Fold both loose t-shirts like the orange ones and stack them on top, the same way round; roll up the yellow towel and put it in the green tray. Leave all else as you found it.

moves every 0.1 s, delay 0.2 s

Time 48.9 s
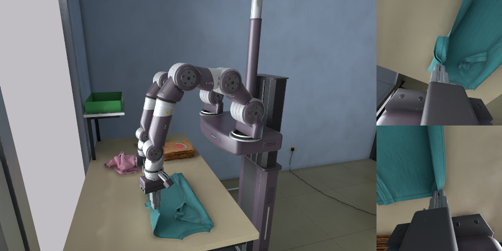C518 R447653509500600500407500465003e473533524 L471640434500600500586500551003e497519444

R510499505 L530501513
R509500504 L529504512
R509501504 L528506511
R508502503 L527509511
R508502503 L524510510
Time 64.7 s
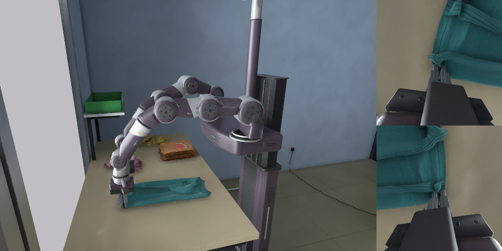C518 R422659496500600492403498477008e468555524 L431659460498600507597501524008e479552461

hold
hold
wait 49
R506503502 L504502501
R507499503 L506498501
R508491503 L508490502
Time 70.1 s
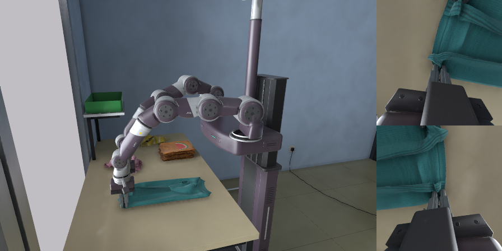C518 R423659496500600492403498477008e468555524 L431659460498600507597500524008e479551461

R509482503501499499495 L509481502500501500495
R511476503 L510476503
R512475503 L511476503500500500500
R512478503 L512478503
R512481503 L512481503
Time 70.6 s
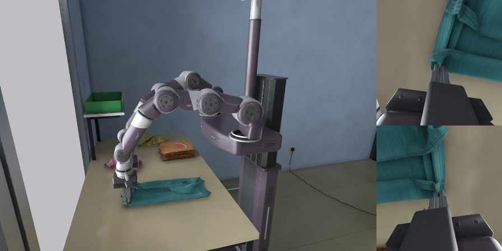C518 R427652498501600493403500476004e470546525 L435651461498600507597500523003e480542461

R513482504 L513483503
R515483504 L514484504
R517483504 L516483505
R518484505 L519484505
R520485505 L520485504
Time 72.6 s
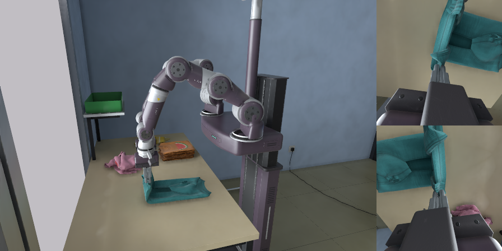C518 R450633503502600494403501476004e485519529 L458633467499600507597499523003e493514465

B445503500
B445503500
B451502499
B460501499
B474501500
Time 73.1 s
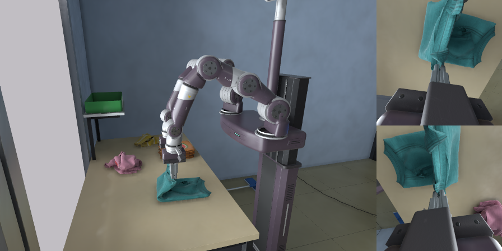C518 R479632510501600494403500477004e511519535 L487632474498600507597500523003e518514471

hold
hold
hold
hold
hold
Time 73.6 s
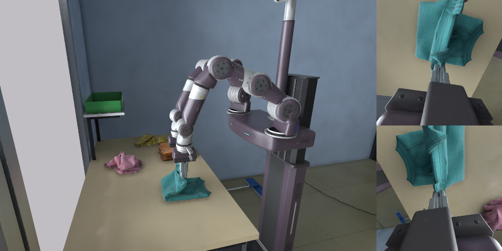C518 R487632512502600494403500477004e522519538 L495632476498600507597500523003e530514474

hold
hold
hold
hold
hold
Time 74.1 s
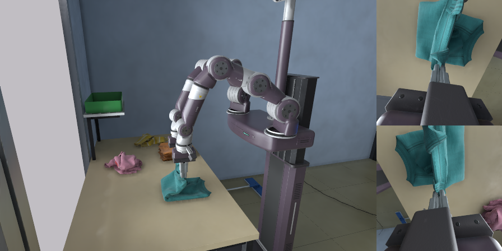C518 R487632512502600494403500477004e522519538 L495632476498600507597500523003e529514474

hold
R509505502500500504500 L508505503498500504500
R515511504501500508500 L515511505496500507500
R516512504501500510500 L516512504495499508500
R514511503500500509500 L514511503494499507500
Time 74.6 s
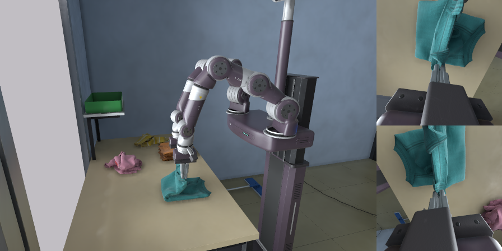C518 R489634513498600494403497477004e523519538 L497634476495600505597504523003e530514474

R511510503500500507500 L510508505496500506500
R508508503500500506500 L508507505498500505500
R507506502500501506500 L508507503497500505500
R508506501500501505500 L509507503495500505500
R508508502500500505500 L509508502495500505500
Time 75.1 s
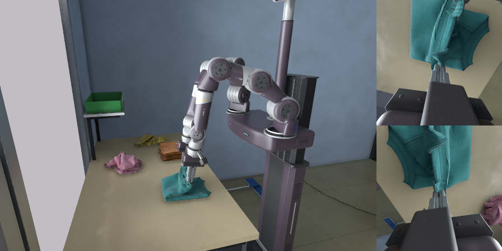C518 R495640514484599495404483477004e529521536 L502639478484599500596516523003e530516478

R509511503499500506500 L510511503498500505500e574533503
R510512503498500506500 L510512503499499505500e535519503
R511512502498500506500 L514516503499499507500
R509510502499500505500e510510502 L517513503499500507500
R507507502499500504500 L514509501499500505500
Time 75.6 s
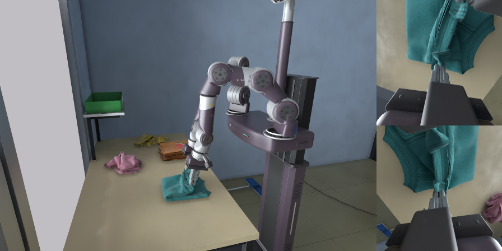C518 R499646515474596494406473478004e539528540 L505645479476597495594525523003e532520482

R505508501499500503500e499503495 L508510499499500502500
R503508501499500504500 L506509500499500502500
R504508501499500504500e499504494 L507508500498500503500
R506508502499500504500e499505493 L508509500498500504500
R504505501498500504500e500504496 L505506501499500504500
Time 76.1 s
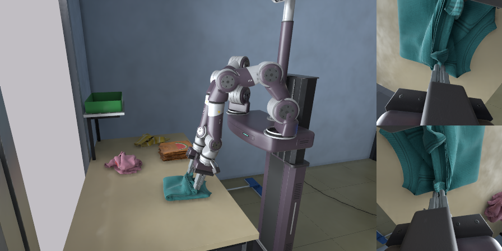C518 R502651516467594493408466478004e542533540 L510651480469595493592532522003e540527483

R502503500e500503499
R501500500e500501499
L501500500
hold
hold
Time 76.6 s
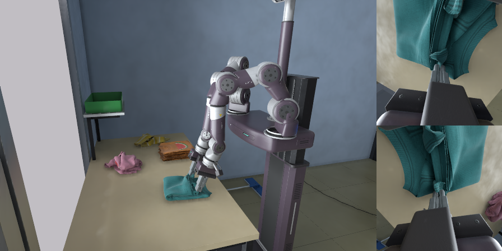C518 R503653516463593491410462478004e542534538 L512653480465593491591536522003e540530484

hold
hold
hold
L500499500
R501499500 L499498499
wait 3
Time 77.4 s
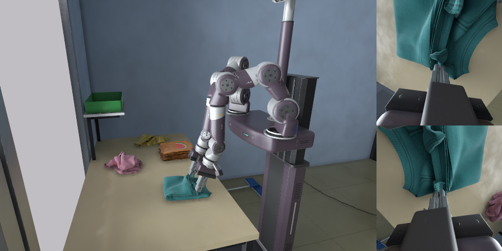C518 R503653516463593491410462478004e542534538 L511653479465593492591536522003e540530484

R503501501501500496500 L504502500501500497500
R504504501502500493510 L508504500502500493510
R503503500502500494505 L507503500502500494506
R503501500501500497512 L504501500501500496503
R504499500501500498500 L503500501
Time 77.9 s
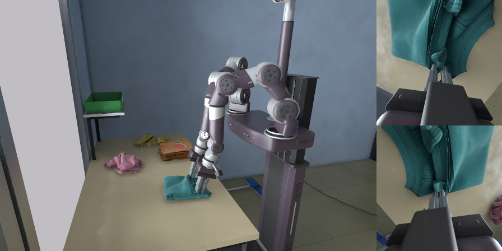C518 R504654516470595493408469478012e539534536 L513654479471595493593530522013e539530483

R504499501500500498500 L504499502500500498500
R505500502500500497500 L505499501501500497500
R506500502501500497500 L506500501501500497500
R509500502501500497500 L508500502501500497500
R511500502501500497500 L511500504501500497500
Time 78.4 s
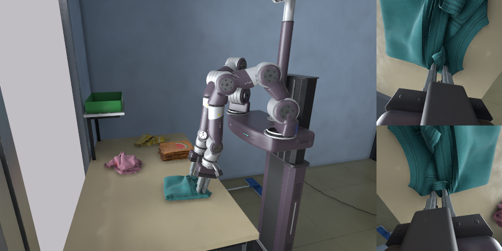C518 R506654516474596494406474478016e536532534 L515654479476597494594525523016e539530482

R513500504501500497500 L513499504501500497500
R514500504501500497500 L514499504501500497500
R514499504501500497500 L514500504501500497500
R513499504500500497500 L513500504500500497500
R511500504500500497500 L512499503500500497500
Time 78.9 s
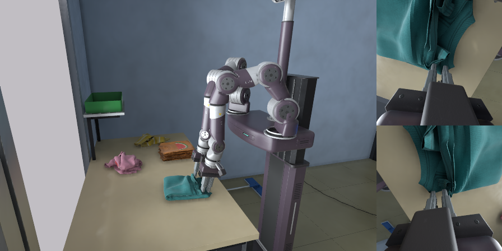C518 R513654518480598496405480477016e537531533 L522654481482598496596519523016e540529483

R510500503501500497503 L511499503501500497503
R508500502501500497500 L508500502501500497503
R506499502501500497500 L506499500501500497500
R503496502501500496500 L505496499501500496500
R502491502501500494500 L503491498502500495500
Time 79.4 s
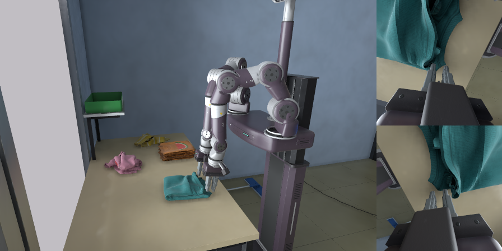C518 R517655519485599496404485477019e537530532 L526654482487599497596514523019e540528484

R501485503502500494500 L501485497502500494500
R499480503502500494500 L500480495501500494500
R497476503502500494500 L499476495501500494500
R497476504502500494500 L498476494501500494500
R499485504501500496500 L500485496
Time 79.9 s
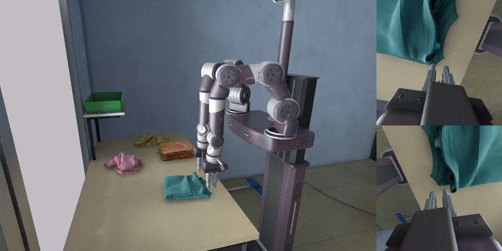C518 R517647520495600499403495476019e530522528 L527647480496600500597504523019e539522481

R500495502 L502495499500500498500
R501499501
hold
hold
hold
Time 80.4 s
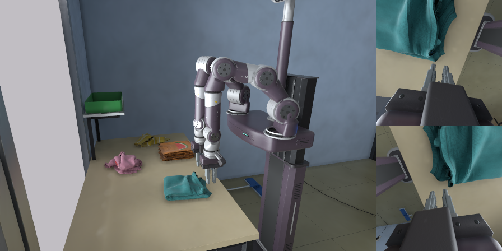C518 R516642521500600500403500477019e523515526 L526642479501600500597499523019e535515479

hold
hold
L503500501
hold
hold
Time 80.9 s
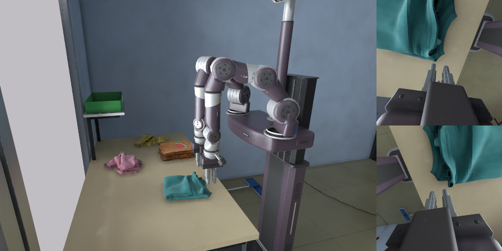C518 R516642521500600500403500477019e523515526 L527642479501600500597499523019e534515479

hold
hold
hold
L501499501
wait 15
Re504501504
Re509502509
R501499501500500500496e515504513 L501499500500500500496
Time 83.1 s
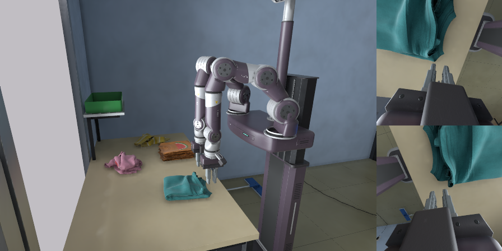C518 R516642521500600500403500477019e523515526 L527642479501600500597499523019e535516479

R492500497e514506516 L490499498
R478500491e508510516 L475501495500501500500e491500498
R468501487502501499495 L466503493500501500495
R466502485e501516509 L465503492e483508494
R465509485503501498500e508526515 L466504492e486509495
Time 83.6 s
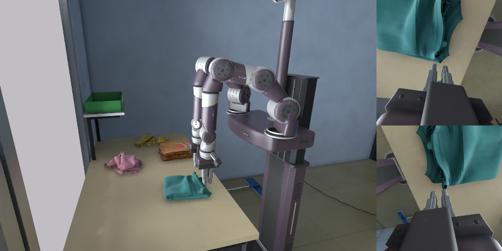C518 R510642519498600497403497477010e523516528 L520642478501600501597499523010e532516478

R469507487e514527517 L471505494500501501500e492512495
R468502486505501497490e513525515 L475503497500501501490
R463507483e509532513 L481505498
R464510488e509534511 L482507498
R476508495508501500500e515528508 L484508499500501501500
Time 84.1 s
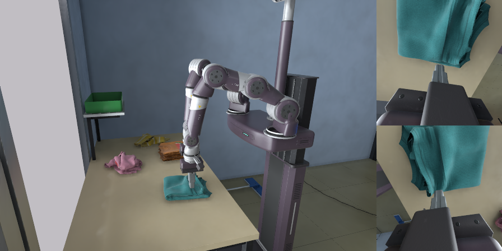C518 R499644512498600493403497478000e515518526 L503645475502600501598498522000e526521476

R483510493e516529505 L488509500
R482514492e514534503 L490510501
R480520491e511540502 L491512501
R475528489e508548500 L492515501
R472536488e506556499 L494516501
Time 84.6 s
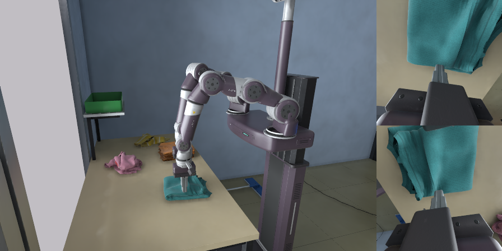C518 R492646511501600494402499478000e512523527 L496650475501600501598498521000e523528475

R471544487e504564498 L496517502
R471548486e504567497 L498513502
Re503568497
Re503568497 L501501501
Re503568497
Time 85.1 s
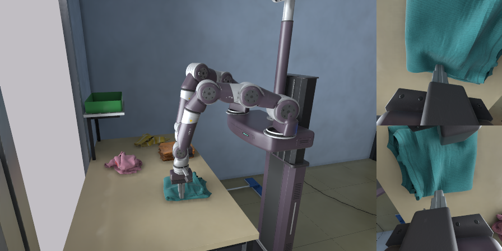C518 R492646511501600494402499478000e512523527 L493658475501600501598499521000e520537476

Re503568497
R501499500500500500500 L501499500
hold
hold
hold
hold
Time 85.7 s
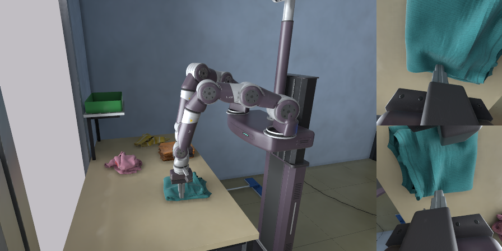C518 R493646511501600494402499478000e512523527 L493658475501600501598499521000e520537476

hold
R499499500
R498499497498500501500
R497499494497500502500
R494498492496500503500
R492498491496500504500
R489498490495500505500
R486497490495500506500
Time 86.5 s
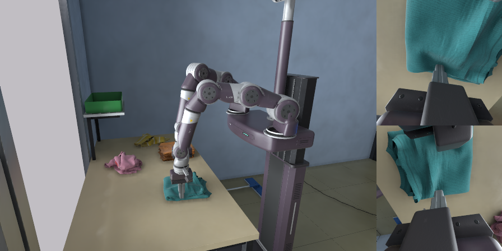C518 R491646509498600490402496478000e512523527 L493658475501600501598499521000e520537476

R483496492496500507500
R481496494497501509500
R480495497499502509500
R480495500501502509500
R482496504503502508500
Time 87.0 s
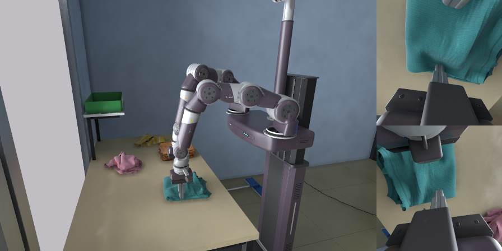C518 R482645504486598483404483479000e513524528 L493658475501600501598499521000e520537476

R484497508504502507500e496500498
R488498512506502505500e499501499
R492498515508502503500
R499499516508502501500
R504501515508502498500
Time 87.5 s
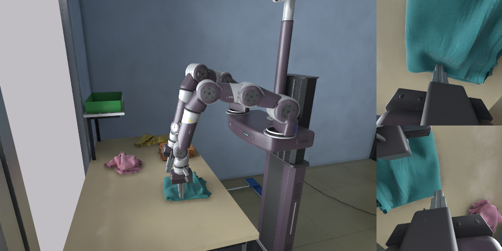C518 R472643507473596490406472481000e511523528 L493658475501600501598499521000e520537476

R509502513507501495500
R513503510506501493500
R515502506504500492500
R517502503502500491500
R518501500500500491500
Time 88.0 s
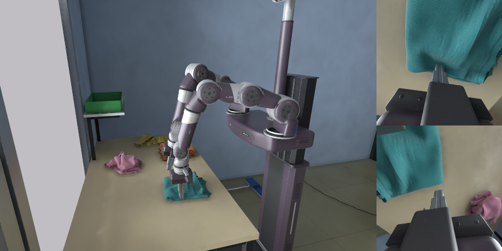C518 R475643514479598503404480481000e511523527 L493658475501600501598499521000e520537476

R517501497499499491500
R515500496498499492500
R512500495497499493500
R510500495497499495500
R507499496498499496500
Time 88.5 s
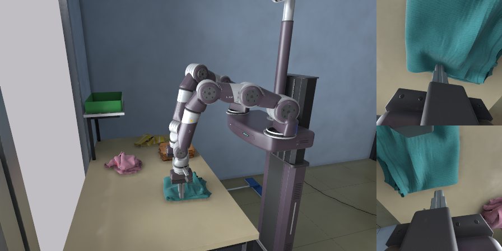C518 R484644513495600503402496480000e511524527 L493658475501600501598499521000e520537476

R504499498
hold
R501499500
hold
hold
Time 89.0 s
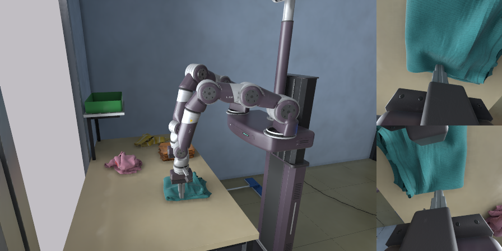C518 R486645511500600500402500478000e511524527 L493658475501600501598499521000e520537476

R500506499
R500513497
R500516496 L500501500
R499515496
R499515496
R499515496 L501501501499500501500
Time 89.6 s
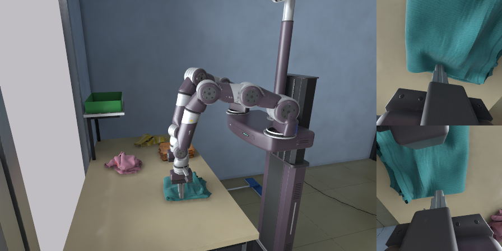C518 R486650510500600501402500479000e510528526 L493658475501600501598499521000e520537476

R500515496
R500514497 L501501500
R500509498
hold
hold
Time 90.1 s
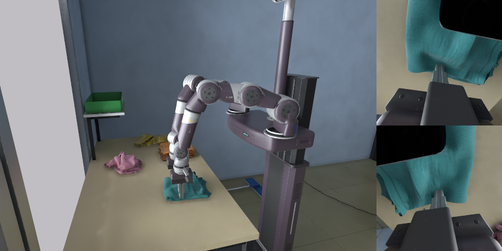C518 R485658508500600501402500478000e508536524 L493658475500600500598500521000e520537476

R507500502 L508501502500499500500
R514500504 L515501504
R517500505500499500500 L520501506500499500500
R518500506 L521501506
R518500506 L521501505500499499500
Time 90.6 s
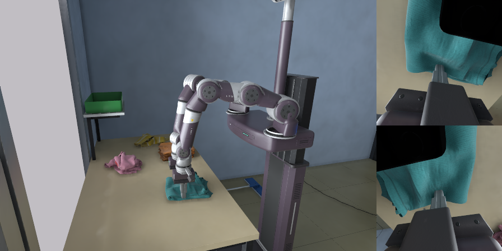C518 R488658508500600500402500478000e509536523 L496658476500600500598500522000e521536477

R518501506500499499500 L520501505
R517501506 L520501505
R517500506500499500500 L520501506500499500500
R518500506 L520501506
R518500506 L520501505500499499500
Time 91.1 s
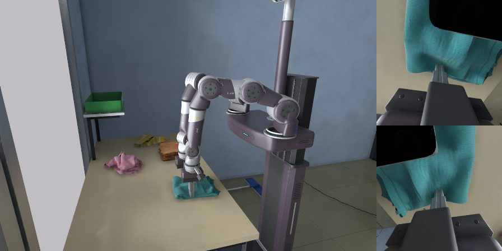C518 R497658511500600500403500477000e511533522 L506658479500600500597500523000e522534479

R518500505500499499500 L520501505
R518501505 L520501505500499499500
R517500506500499500500 L520501505
R517500506 L520501506
R517500506 L521501506500499499500
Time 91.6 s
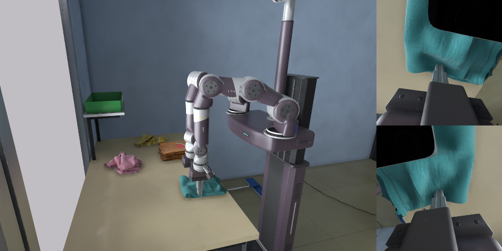C518 R505658513500600500403500475000e513532519 L515658481499600500597501525000e523532481

R518500506 L520501505
R518500506500499500500 L520501505
R516500505 L519501505500499500500
R510500503 L513501503
hold
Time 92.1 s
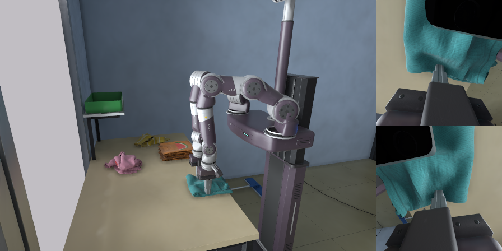C518 R515658516499600500404499474000e517531517 L525658484499600500596501526000e524532484

hold
hold
hold
hold
hold
hold
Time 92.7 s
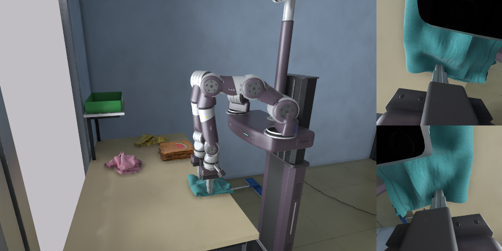C518 R515658516499600500404499474000e517531516 L526658484499600500596501527000e524532485

hold
R502488505500500499510 L505489496500500499510
R502476509500500499520 L507477492500500499520
R502471509 L507471490
R502471509501500500510 L508470490499500500510
R502471509 L507470490
R502473509500500500500 L506472491
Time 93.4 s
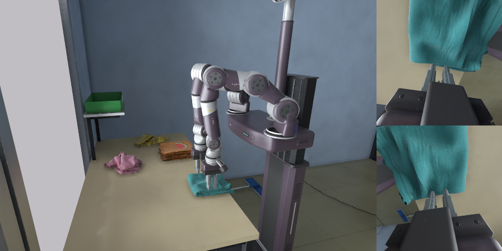C518 R516649519500600500404500474030e518523520 L528649481500600500596500526030e527524482

R501483506 L505483495
L503494498
hold
hold
R501499500
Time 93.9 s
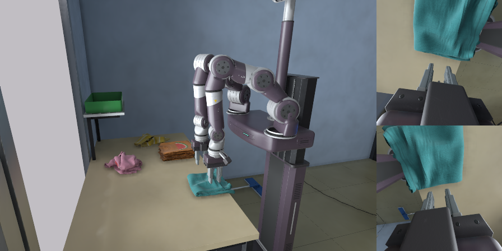C518 R516640522500600500404500474030e520513525 L530640478500600500596500526030e532513478

B494500500
B485501500
B474502499
B464503499
B454503499
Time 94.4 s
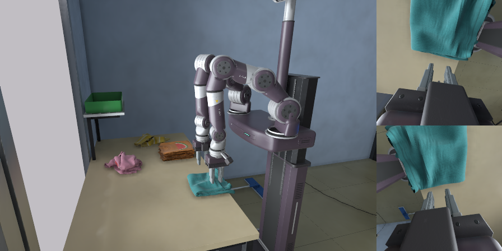C518 R520640523501600500404501474030e523513526 L534640479501600500596500527030e535513479

B446504499
B440504499
B437505499
B434505499
B433505499
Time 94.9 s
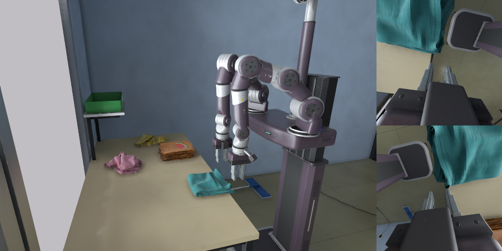C518 R551640529500600500403500474030e555513532 L565640485500600500597500526030e567513486

B434505499
B437504499
B443504499
B449504499
B457503499
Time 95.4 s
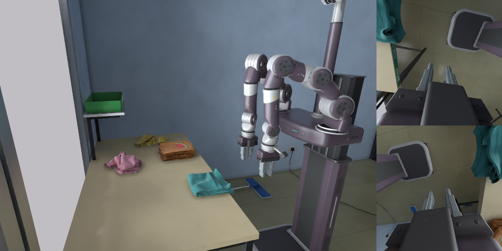C518 R582640536500600500403500474030e583513538 L596640492500600500597500526030e595513491

B467502500
B477502500
B489501500
L498500500
hold
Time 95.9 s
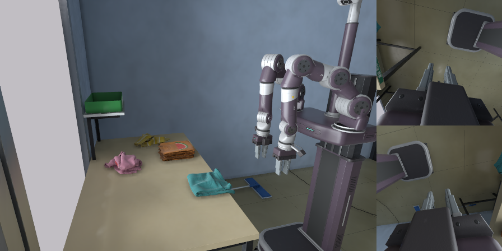C518 R601639540500600500403500475030e605513543 L615640496500600500597500526030e616513496

hold
hold
hold
R491502503496499506507 L490502502500500507507
R478506506493499511513 L476506504500500514513
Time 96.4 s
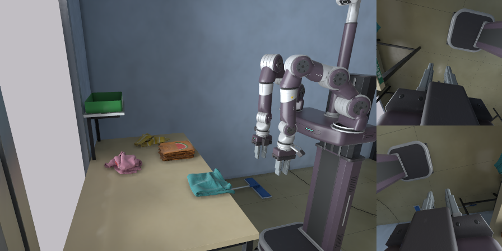C518 R600640539500600500403500474030e604513543 L614640496500600500597500526030e616513496

R474508507492499514500 L472507505500500516500
R475508505491499515507 L473506504501501516507
R478507502491499515500 L476506502501501517500
R481507499492499514508 L479507501500500517508
R483507496492499514500 L482508499500501516500
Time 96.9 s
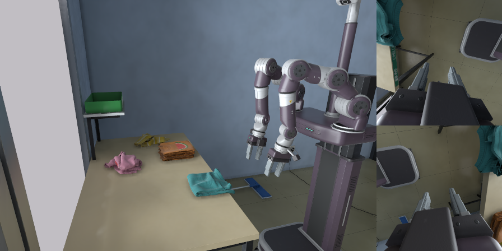C518 R589644542479597487406477474050e599517546 L601643497476597501594523525050e614518497

R485508494493499514507 L483508498499502516507
R486509493493499514500 L485508498498502516500
R486509493493498514507 L486508498498501516507
R488509494493498514500 L487509498499501515500
R488509494493499514508 L488509498499502515508
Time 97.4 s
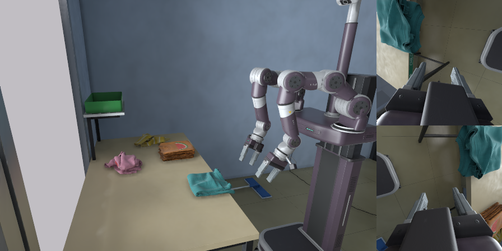C518 R579649539455585473417449477072e593532546 L590649497447585501583552522072e610532497

R488509494493499514500 L488508498498502516500
R489508494493498514503 L488508498498501516503
R489508495494499514500 L489509499498501515500
R489508495495500514504 L489508499496500514504
R490508495495500515500 L490508498496500514500
